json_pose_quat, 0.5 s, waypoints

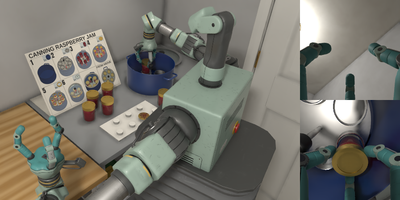R 565 -544 86, 3 -3 -100, 75 -66 4, 53, tips 0 -34 146, 29 17 146, -30 17 147. L 301 391 394, 0 0 100, 11 -99 0, 72, tips 0 43 147, 38 -22 147, -39 -22 147. Base. Camera -213 763 926, 40 -71 -58, -85 -53 6
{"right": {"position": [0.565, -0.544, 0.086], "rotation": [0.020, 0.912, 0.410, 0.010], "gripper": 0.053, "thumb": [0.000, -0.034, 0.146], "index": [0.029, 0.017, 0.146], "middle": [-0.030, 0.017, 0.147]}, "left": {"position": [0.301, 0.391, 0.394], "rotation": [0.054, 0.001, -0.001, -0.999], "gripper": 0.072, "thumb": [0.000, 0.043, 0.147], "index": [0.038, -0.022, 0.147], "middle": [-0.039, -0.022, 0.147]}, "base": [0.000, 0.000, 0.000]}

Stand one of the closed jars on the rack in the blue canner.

{"right": {"position": [0.565, -0.544, 0.087], "gripper": 0.058, "thumb": [0.000, -0.038, 0.146], "index": [0.031, 0.019, 0.146], "middle": [-0.032, 0.018, 0.147]}, "left": {"rotation": [0.054, 0.001, 0.000, -0.999], "middle": [-0.038, -0.022, 0.147]}, "base": [0.000, 0.000, -0.001]}
